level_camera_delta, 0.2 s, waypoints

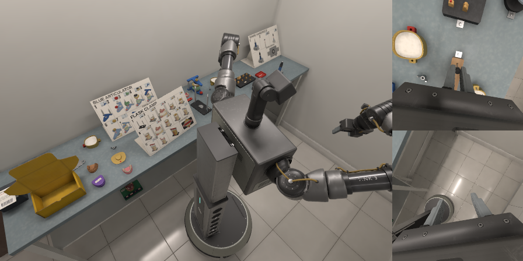R 711 748 628, 7 91 40, 98 0 -18, 62. L 250 996 1382, 17 98 14, 62 0 -79, 12. Base. Camera 1102, 0 76 65, 100 0 0

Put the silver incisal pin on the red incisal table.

L500490500500499500488 B500500500
